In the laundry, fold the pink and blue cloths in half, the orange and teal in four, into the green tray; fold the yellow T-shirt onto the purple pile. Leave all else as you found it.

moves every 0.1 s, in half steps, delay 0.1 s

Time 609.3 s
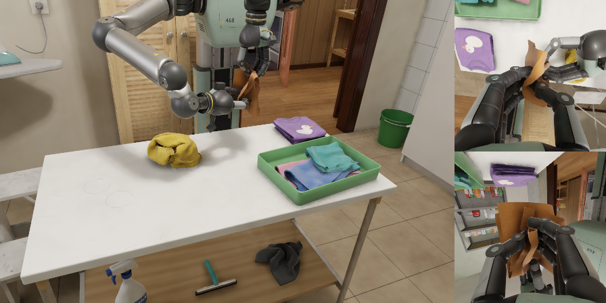C531 R513594494570521568430500572000t500495642i523504644m500512647r477505645e414549502 L520575501500600500409500459000t500505642i523496644m500488647r477495644e575485550

R500496500m500491497
R499496496
R496492491
R493490486t500507497
R493488484r500499500
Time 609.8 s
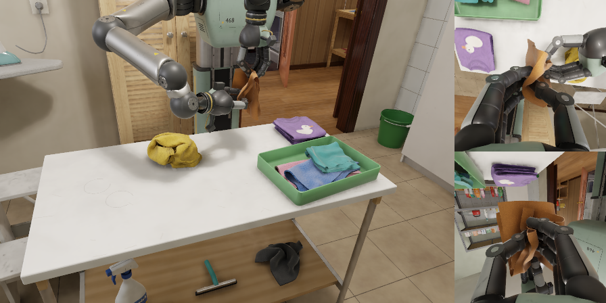C531 R513593492570521568430500572000t500494642i523503644m500512647r477504644e415548501 L520575501500600500409500459000t500505642i523496644m500488647r477495644e575485550

R495484485
R495484487
R496482489r500498500
R496480489
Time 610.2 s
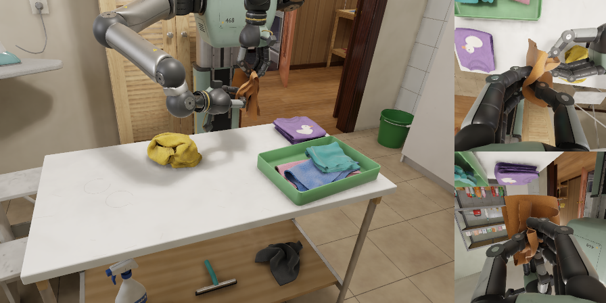C531 R511591488570521568430500572000t500495642i523503644m500512647r477504644e416545500 L520575501500600500409500459000t500505643i523496644m500488647r477495644e575485549

R495480493i500499500
R497480495m500490497r500498499
R499484496
Rt500507497
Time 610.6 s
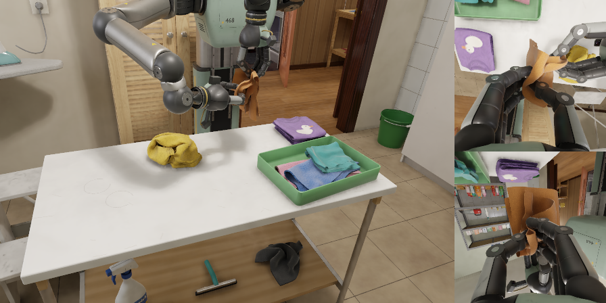C531 R510587486570521568430500572000t500495642i523502644m500512647r477505645e417542499 L520575501500600500409500459000t500505643i523496644m500488647r477495644e575485550

R502496502
Rr500497499
hold
Rt500508497
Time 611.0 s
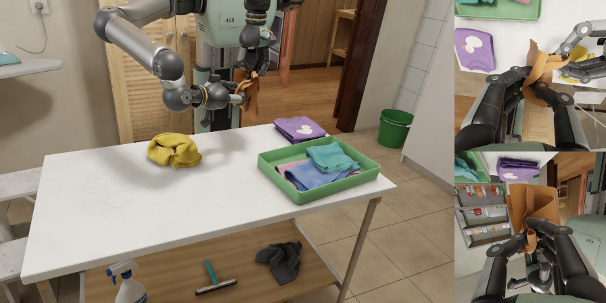C531 R510586485570521568430500572000t500495643i523502644m500512647r477505645e417541499 L520575501500600500409500459000t500505643i523496644m500488647r477495644e575485550

hold
Rm500489496
Rt500508496i500499499r500496498
hold
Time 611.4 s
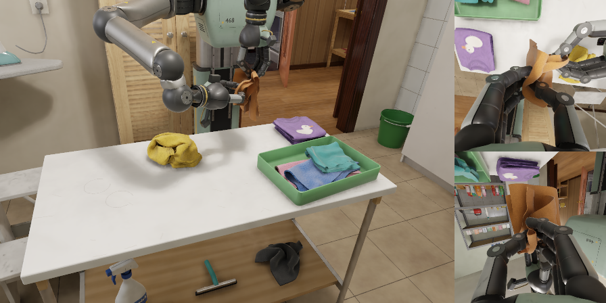C531 R510586485570521568430500572000t500495643i523502644m500512648r477505646e417541499 L520575501500600500409500459000t500505643i523496644m500488647r477495644e575485550

Ri500499500
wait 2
Rt500505497i500501500m500490496r500498499
Rt500499500i500505502m500494498r500502501
Rt500492502i500510502m500499499r500507501
Rt500491502i500510502m500500499r500508501
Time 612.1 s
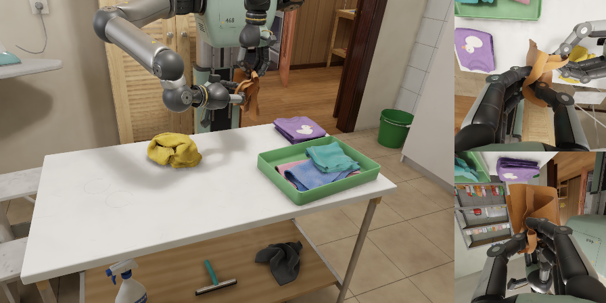C531 R510586485570521568430500572000t500495643i523502644m500512648r477505646e417541499 L520575501500600500409500459000t500505643i523496644m500488647r477495644e575485550

Rt500491502
Rt500495501
Rt500498500r500501500 L502498502
Rt500499500i500501500m500502500r500501500
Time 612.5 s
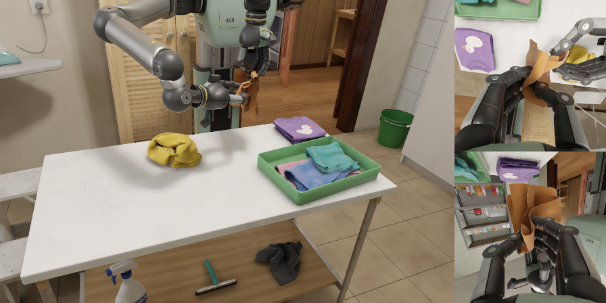C531 R510586485570521568430500572008t500486645i523512646m500512647r477512647e417541499 L520575501500600500409500459000t500505643i523496644m500488647r477495644e575485550

Rt500498500i500503500m500503500r500503500
hold
Rr500502500
Rt500499500m500501500
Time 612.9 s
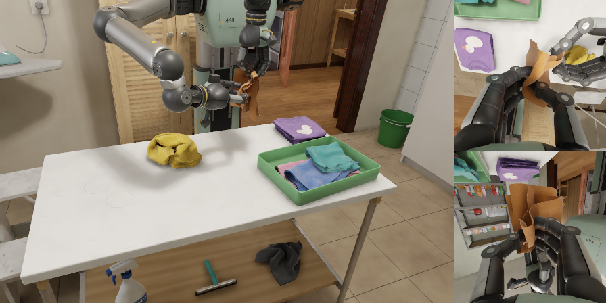C531 R510586485570521568430500572012t500484645i523515646m500514647r477515647e417541499 L520575501500600500409500459000t500505643i523496644m500488647r477495644e575485550

Rt500496500i500503500m500503500r500503500
Rt500497500m500503500
hold
hold
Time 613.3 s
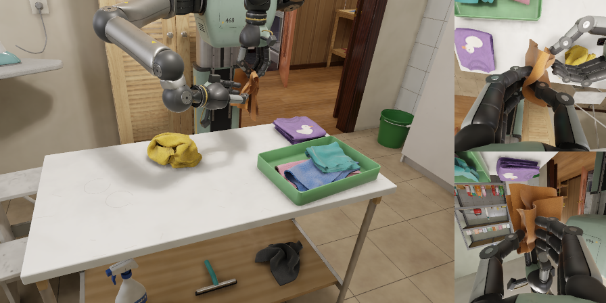C531 R510586485570521568430500572018t500481645i523517646m500517647r477517647e417541499 L520575501500600500409500459000t500505643i523496644m500488647r477495644e575485549

Rt500496500i500503500m500504500r500503500
Ri500503500r500503500
Rt500497500
Rt500499500i500501500m500501500r500501500
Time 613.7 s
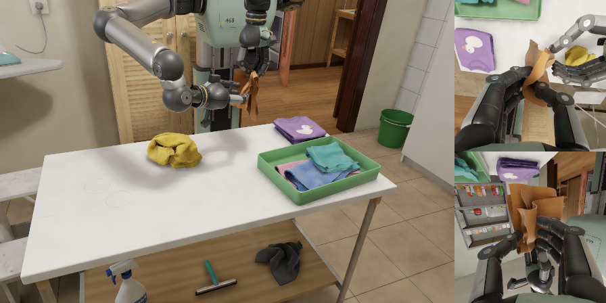C531 R510586485570521568430500572025t500478645i523520646m500521647r477520647e417541499 L520575501500600500409500459000t500505643i523496644m500488647r477495644e575485549

Rt500497500i500503500m500503500r500503500
Ri500503500r500503500
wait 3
Rt500499500i500501500r500501500
Rt500497500i500503500m500503500r500503500
hold
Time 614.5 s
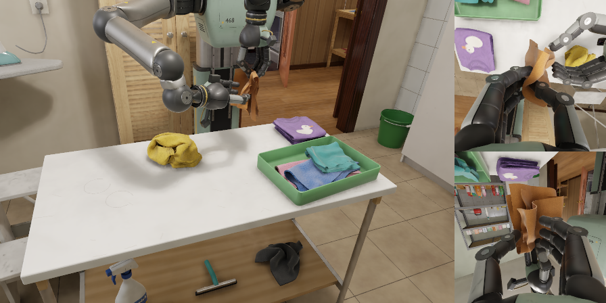C531 R510586485570521568430500572030t500475645i523523647m500523647r477523647e417541499 L520575501500600500409500459000t500505643i523496644m500488647r477495644e575485549

hold
hold
hold
Rt500499500i500501500
Rt500497500i500503500m500503500r500503500
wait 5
Rt500498500i500502500m500501500r500502500
hold
Rm500501500
hold
hold
R498498500
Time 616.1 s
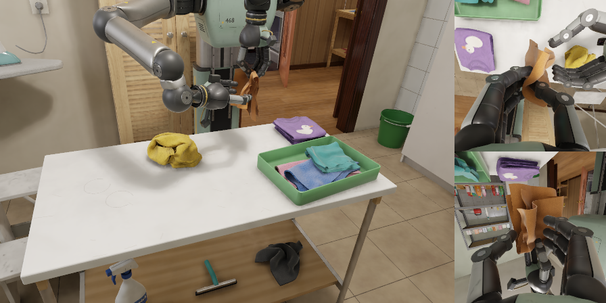C531 R510586485570521568430500572044t500468645i523530647m500530647r477531647e417541499 L520575501500600500409500459000t500505643i523496644m500488647r477495644e575485549

R493498496t500499500i500501500m500501500r500501500
R487500491
R484502487
R484502487t500498500i500501500m500502500r500501500
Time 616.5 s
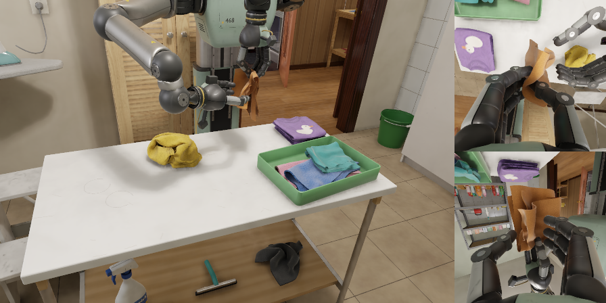C531 R508586483570521568430500572045t500468645i523531647m500530647r477531647e418540498 L520575501500600500409500459000t500505643i523496644m500488647r477495644e575485549

R484500487t500499500m500501500
R484500487t500498500i500501500m500502500r500501500
R484500489i500501500
R486500491i500501500r500501500
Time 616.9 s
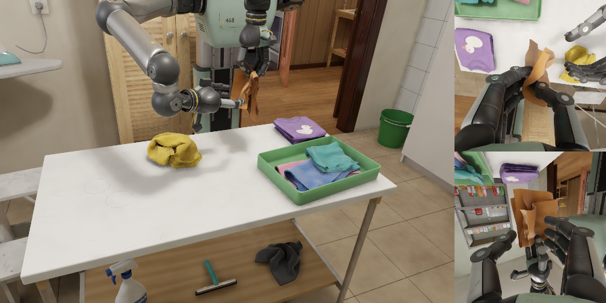C531 R504587479570521568430500572048t500466645i523532647m500532647r477532647e421535496 L520575501500600500409500459000t500505643i523496644m500488647r477495644e575485549

R491500494i500501500
R496498497
hold
hold
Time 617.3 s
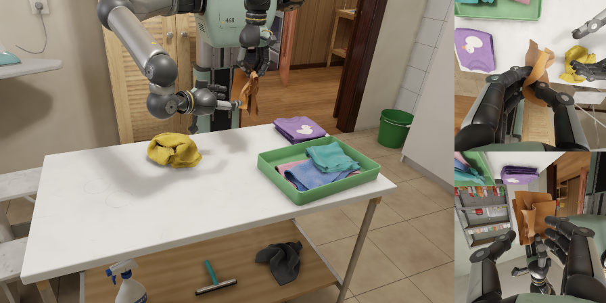C531 R502587477570521568430500572049t500466645i523533647m500533647r477532647e423533495 L520575501500600500409500459000t500505643i523496644m500488647r477495644e575485550

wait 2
R493500496495502505500 L504498501500496502500
R485502485492506509500t500501500i500499500m500499500r500499500 L506500499498492502500
R475502472489510514500 L509500496498486502500
R468504465484512517500t500502500i500498500m500498500r500498500 L511500494500482502500
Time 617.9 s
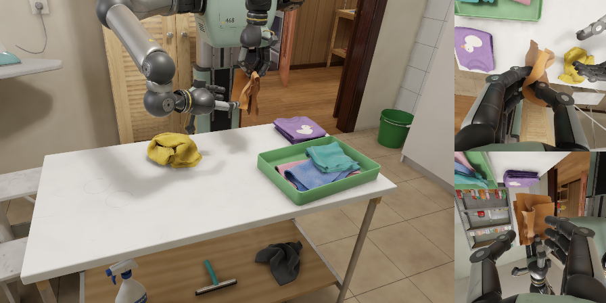C531 R500587475571525566432500573049t500466645i523533647m500533647r477532647e422531496 L520576500499600499410499456000t500505643i523496644m500488647r477495644e576485549

R471504463482512519500r500499500 L516498491499482504500
R479506471483512521500r500498500 L517500489497482504500e508500502
R492506480486512520500i500499500r500499500 L517502487497478504500
R499504487488512518500t500502500i500498500m500498500r500498500 L517500485495476503500
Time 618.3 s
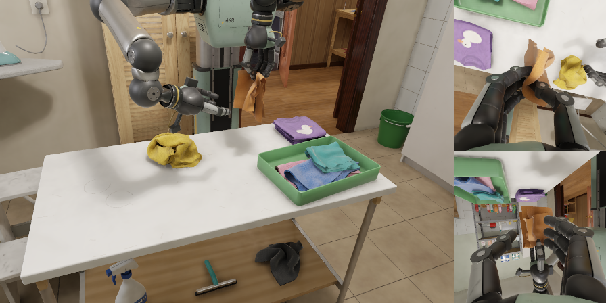C531 R494589467572542555439500579046t500467645i523531647m500531647r477531647e418528497 L523576497497600498417497444000t500505643i523496644m500488647r477495644e579486550

R504504491490512518500r500499500 L520500482495474503500
R506504491490512516500r500499500 L522502482495474503500
R506504491491512514500r500499500 L522502480493474503500
R506504493490512516500 L523502478493474503500
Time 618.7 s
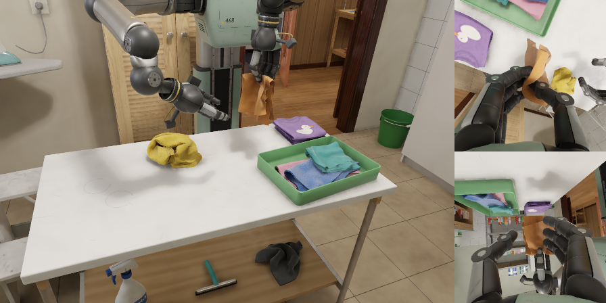C531 R494591463570556545447498584043t500469645i523529647m500529647r477530647e413528500 L527576493496600494429493429000t500505643i523496644m500488647r477495644e582488549

R505504495490512516500t500501500i500499500m500499500r500499500 L526502475493472503500
R503504496493512515500t500502500i500498500m500498500r500498500 L526504473493472503500
R503506496492512517500t500504499 L526504471493474503500
R505506497492510517500t500502500 L526504471495474505500
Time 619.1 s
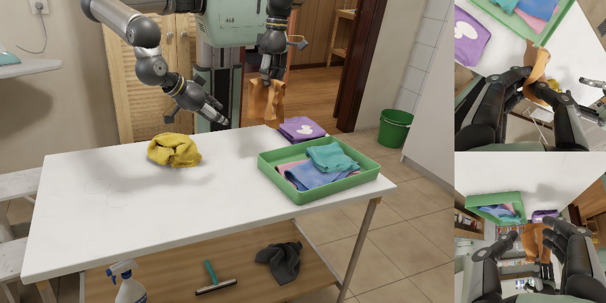C531 R494593461566566535455498589041t500469645i523529647m500529647r477529647e410528502 L532577487495599488446488417000t500505643i523496644m500488647r477495644e586491549

R505504497490510516500i500499500r500499500 L528504471495472505500
R505504497490512516500t500501500i500499500m500499500r500499500 L529506469493472503500
R505504497491512514500i500499500r500499500 L527506469493474503500
R505506497493512515500t500501500i500498500m500498500r500498500 L527506469493472503500
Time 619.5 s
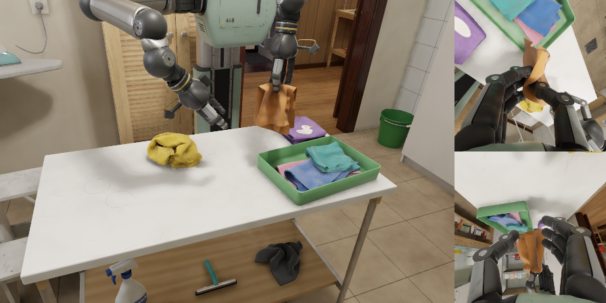C531 R495595459559576525463498593038t500471645i523527647m500527647r477527647e409527502 L538579479495598483465483408000t500505643i523496644m500488647r477495644e588494548

R505506495492512517500t500501500 L529506467493472503500
R507506495492512519500t500502500 L527508467493472503500
R507506495494514519500t500501500 L527510469491474502500
R509506496496514522500m500499500 L527510469492474500500
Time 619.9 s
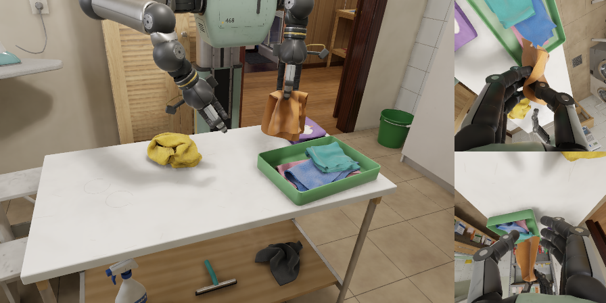C531 R496597457551584516472499596036t500472645i523525647m500526647r477525647e410526502 L544581471497597478485478404000t500505643i523496644m500488647r477495644e589497547

R513506495496516522500t500501500i500499500 L528510465490474498500
R517506495496516522500i500499500 L526514464490474498500
R519508496497516524500m500499500r500499500 L526518464490474498500
R523508497497516524500 L528520463490472498500t500493497
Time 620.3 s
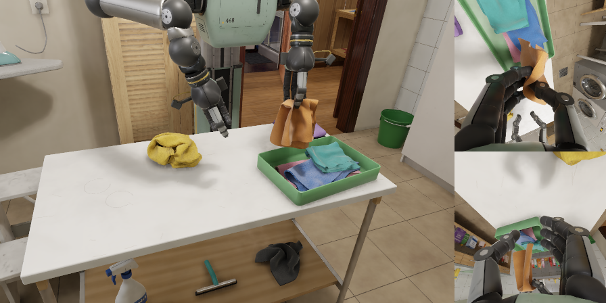C531 R498599455539592508484499599034t500473645i523525647m500525647r477525647e415524499 L549583463502596472504471404000t500505642i523496644m500488647r477495644e587501545

R525506497498516522500t500501500i500499500r500499500 L528520463490474500500
R527506499498516522500m500499500r500499500e566474479 L528520461490474500500
R529508500497516524500t500504499i500498499m500498499r500498499e572468480 L528524461490474498500i500501500
R527508497495516524500t500501500i500499500m500499500r500499500e575472483 L528524461490474498500
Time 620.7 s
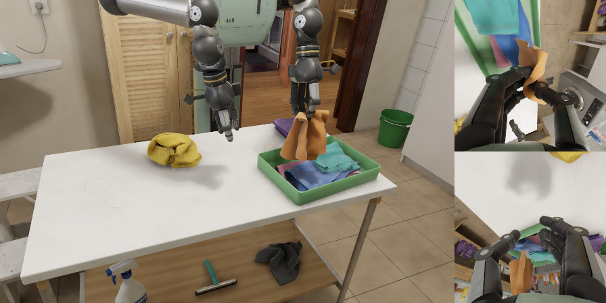C531 R503601454523597503496498600032t500474645i523524647m500524647r477524647e428521494 L555588453509594466523465409000t500505643i523496644m500488647r477495644e583506542

R521506498496512518500e564476489 L523520468492478498500r500502500
R515504499497510514500e553482492 L515512479494484499500t500492497
R508500502 L508504491
Lm500510497
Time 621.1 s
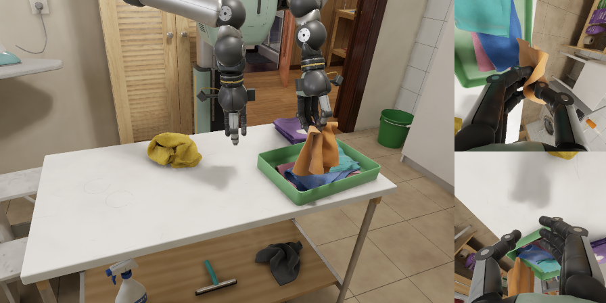C531 R507603453509600499506500600030t500475645i523523646m500523647r477523647e440515492 L560593445516592463537460416000t500505643i523496644m500488647r477496645e576512539

L501498504498500500500t500492496i500501500r500502499
Li500502500
Lm500511496
hold
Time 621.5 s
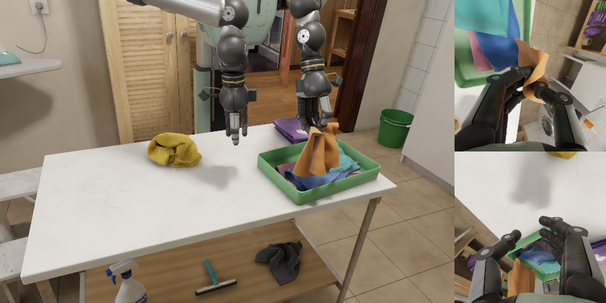C531 R507603453509600499507501600030t500475645i523523646m500523647r477523647e441515491 L560593445516591463537459417000t500505643i523497644m500487648r477496644e576513539

hold
hold
L503498507
hold
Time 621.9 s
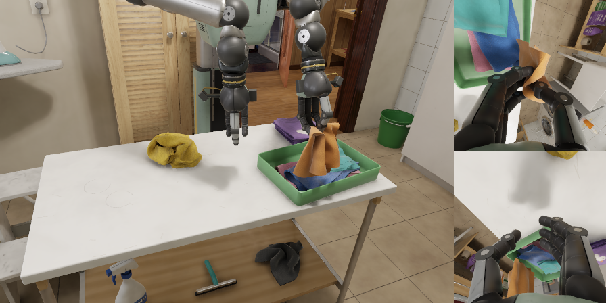C531 R508603453509600499507501600030t500475645i523523646m500523647r477523647e441515491 L560593444516591463537459417000t500505643i523497645m500487648r477496644e576513539

hold
hold
hold
hold
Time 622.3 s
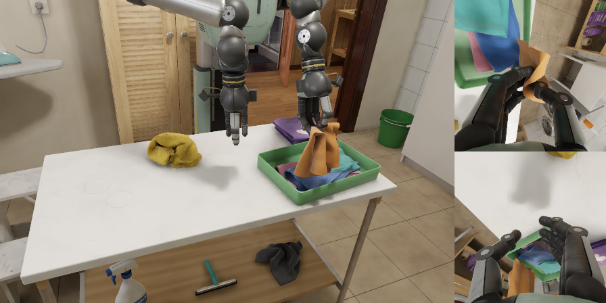C531 R508603453509600499507501600030t500475645i523523646m500523647r477523647e441515491 L561593445516591462538459417000t500505643i523497645m500487648r477496644e577512539

hold
L502504502
L502510502
L502518502
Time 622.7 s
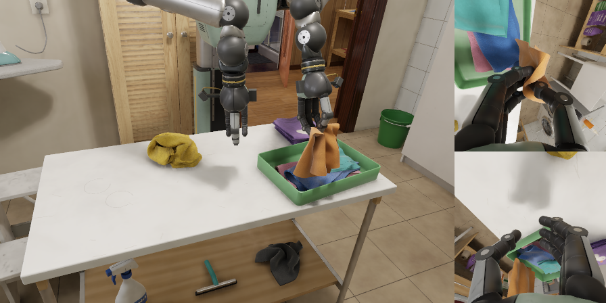C531 R508603453509600499507501600030t500475645i523523646m500523647r477523647e441515491 L561594445516591463537459417000t500505643i523497645m500487648r477496644e577513539

L502522502
L502522502
L501522504
L500522508
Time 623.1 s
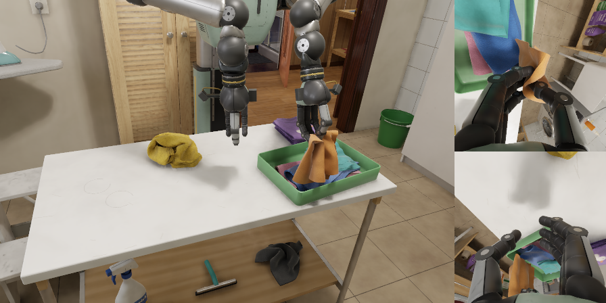C531 R508603453509600499507501600030t500475645i523523646m500523647r477523647e441515491 L561599444516591463538459417000t500505643i523497645m500487648r477496644e576516539

L500524510
L498522512
L497520516
L494518517
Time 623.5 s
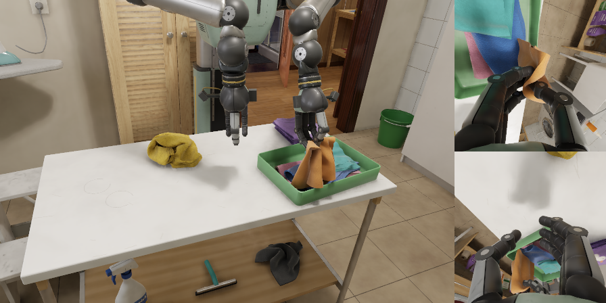C531 R508603453509600499507501600030t500475645i523523646m500523647r477523647e441515491 L560605446516591462538459417000t500505643i523497645m500487648r477496644e577518539

L494516519
L494514519
L494514521
L491512523
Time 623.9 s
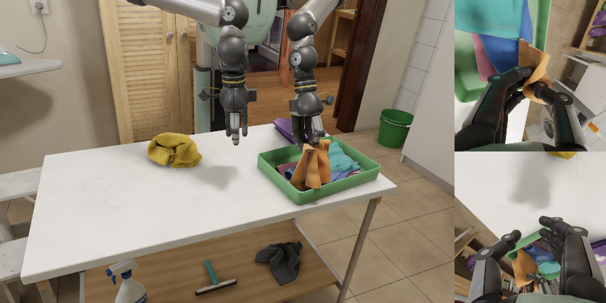C531 R508603453509600499507501600030t500475645i523523646m500523647r477523647e441515491 L559608449516591462537459417000t500505643i523497645m500487648r477496644e580520539

L491510523
L493510523
L493510525e502496500
L491508525e502498500
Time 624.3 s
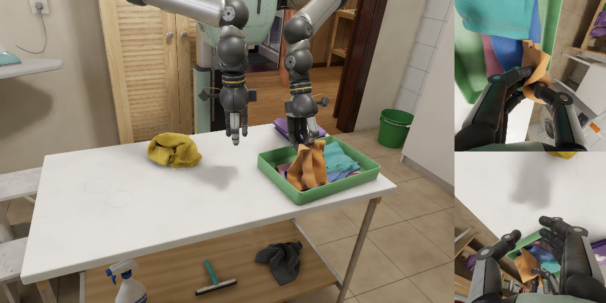C531 R508603453509600499507501600030t500475645i523523646m500523647r477523647e441515491 L557611454516591462538459417000t500505643i523497645m500487648r477496644e583520539

L491506525
L493510525
L491512523
L491512523
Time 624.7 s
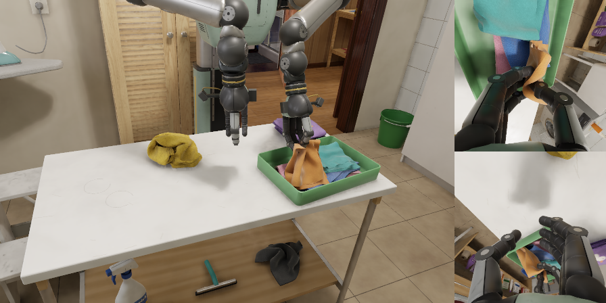C531 R507603453509600499507501600030t500475645i523523646m500523647r477523647e441515491 L555613458516591462537459417000t500505643i523497644m500487648r477496644e585520540

L491512523
L492512521
L494514521502500498500
L494516519504500501500
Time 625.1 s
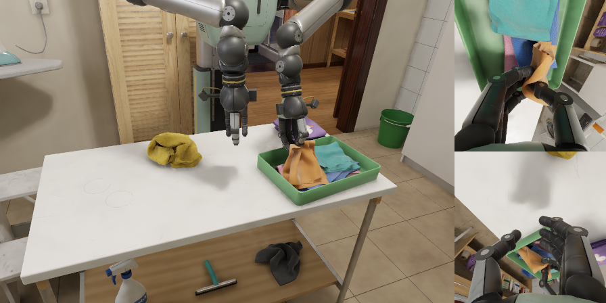C531 R508603453509600499507501600030t500475645i523523646m500523647r477523647e441515491 L553617463516591462538459417000t500505643i523497644m500487648r477496644e586521540

L492518517504500503500
L494518517505500503500
L497516516507500504500
L498514512
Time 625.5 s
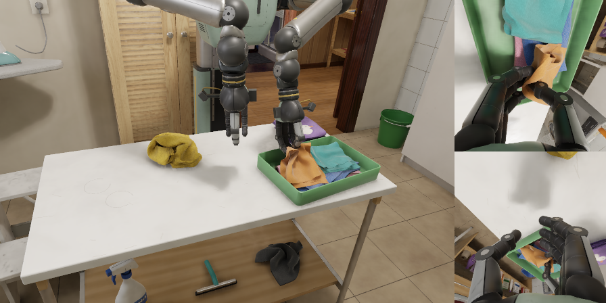C531 R508603453509600499507501600030t500475645i523523646m500523647r477523647e441515491 L551621466515593465538462416000t500505643i523498644m500487648r477497644e586523540

L498512508504500501500
L499506506
hold
hold
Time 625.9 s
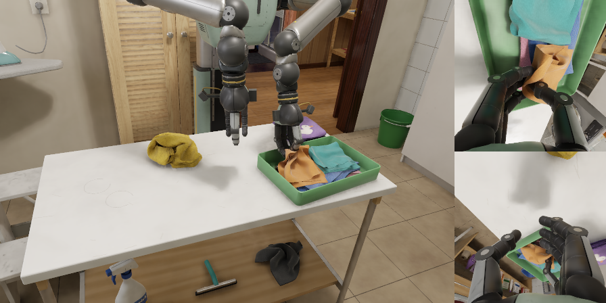C531 R507603453509600499507501600030t500475645i523523646m500523647r477523647e441515491 L550624467514594469538466414000t500505643i523498644m500487648r477497644e586525540

hold
hold
L502496502
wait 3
L502498502502500502500t500493497r500501500
L500498502505500503500t500498499i500497501m500508498r500498501
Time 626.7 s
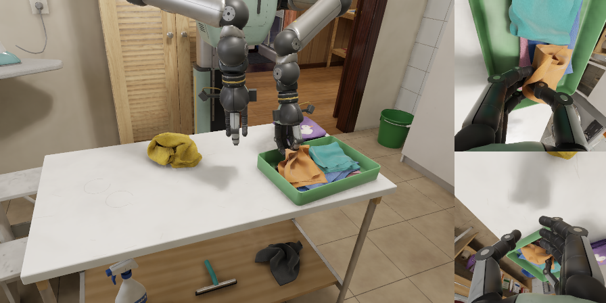C531 R508603453509600499507501600030t500475645i523523646m500523647r477523647e441515491 L551623467514594469538466414000t500505643i523498644m500487648r477497644e586525540

L499498504509500504500t500506501i500492502m500502499r500493502
L498498508513500507500t500506502i500494502m500503499r500495502
L500498508513500507500t500510502i500492502m500500499r500491502
L501496506513500507500t500506501i500497501m500501499r500496501
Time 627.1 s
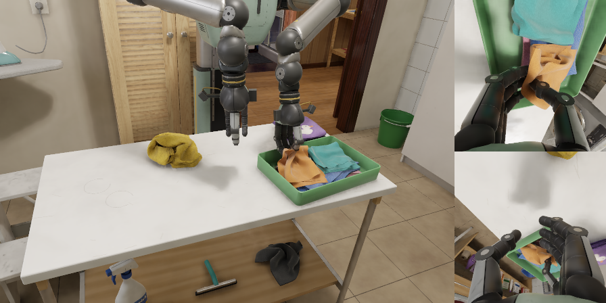C531 R507603453509600499507501600030t500475645i523523646m500523647r477523647e441515491 L550623467511596475539473412002t500508644i523492646m500489647r477492646e584525539

L498496508513500507500t500506500i500495500m500497499r500495500
L496498509511500506500t500501500i500499500m500499500r500499500
L496496509509500504500t500503500i500496500m500496501r500497500
L498494510509500504500t500501500i500498500r500499500
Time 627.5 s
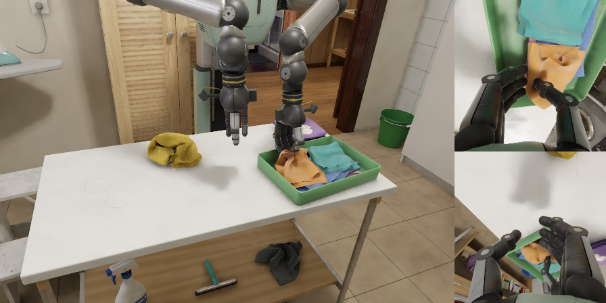C531 R508603453509600499507501600030t500475645i523523646m500523647r477523647e441515491 L550623469506599484540483410009t500515645i523488647m500488646r477487647e582526539

L498492512509500504500t500505500i500495500m500495500r500495500
L497492514507500504500t500501500i500499500m500499500r500499500
L495490515505500503500t500504500i500496500m500496500r500496500
L494488519505500503500t500501500i500499500m500499500r500499500
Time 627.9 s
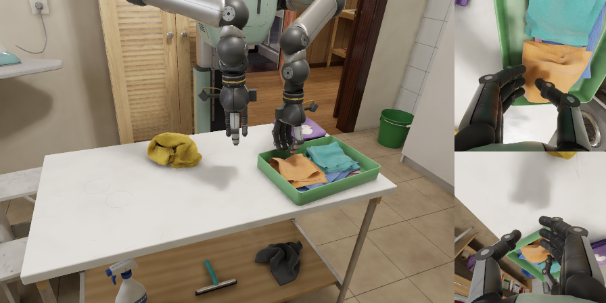C531 R507603453509600499507501600030t500475645i523523646m500523647r477523647e441515491 L549622470504600491541490409016t500517645i523484647m500484647r477484647e580526538

L492486521t500505500i500496500m500496500r500496500
L493482523502500500500t500506500i500494500m500494500r500494500
L495474525m500495500r500495500
L497468526
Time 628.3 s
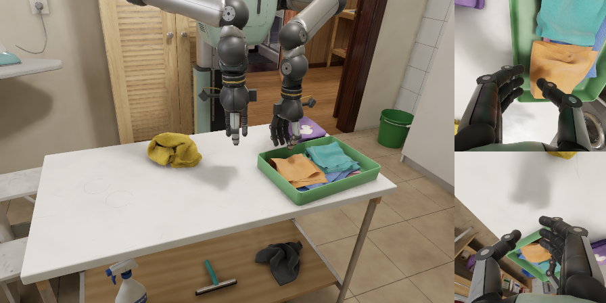C531 R508603453509600499507501600030t500475645i523523646m500523647r477523647e441515491 L547619474503600494541493409023t500521645i523481647m500480647r477480647e582524539

L498460528498500500500e518456510
L503450527496500499500e518446512
L509450524496500499500
L520456521496500499500
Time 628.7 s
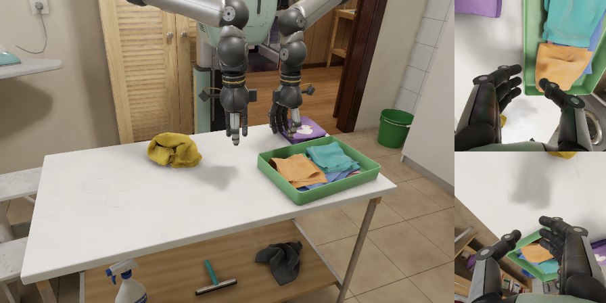C531 R508603453509600499507501600030t500475645i523523646m500523647r477523647e441515491 L547611480503600492541491409029t500524645i523477647m500477647r477477647e587515541

L539460518496500497500e530460521
L559464520496500497500e538454526
L578466526
L588468528498500500500
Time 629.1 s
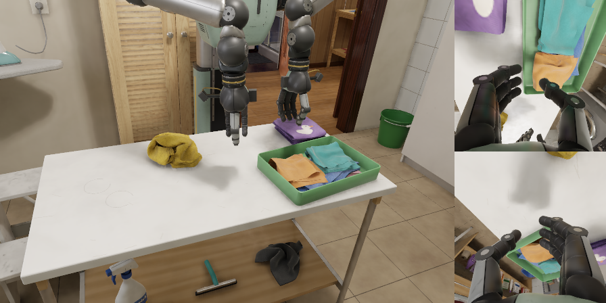C531 R508603453509600499507501600030t500475645i523523646m500523647r477523647e441515491 L555602483505599489541488409029t500524645i523477647m500477647r477477647e595506546

L581476525496500499500
L561484519
L532492511
hold
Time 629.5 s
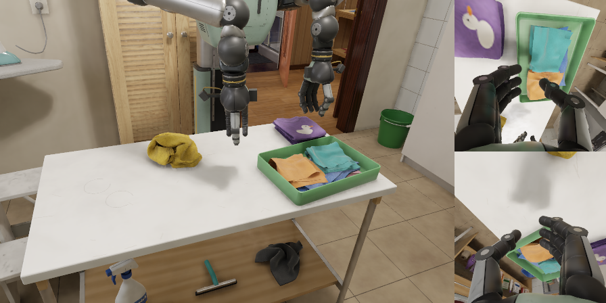C531 R508603453508600499507501600030t500475645i523523646m500523647r477523647e441515491 L572597488505599487541486410029t500524645i523477647m500477647r477477647e609502555

hold
L499498504
L501498504
R504496503500502500500 L501498504t500501500m500499500r500499500
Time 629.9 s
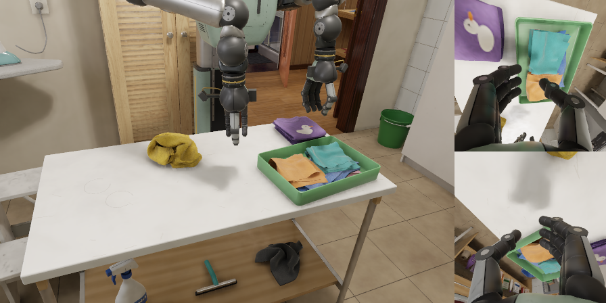C531 R507603453509600499507501600030t500475645i523523646m500523647r477523647e441515491 L573597489505599487541486410029t500524645i523477647m500477647r477477647e610502556

R512498502502508500500 L504496511
R524500503504514503500e540494496 L508494522i500499500
R538502502504522503500t500501500i500499500m500499500r500499500e552488496 L512490533502500500500t500502500i500498500m500498500r500498500
R549502500502530502500e562492496 L513490544504500501500t500501500i500499500m500499500r500499500
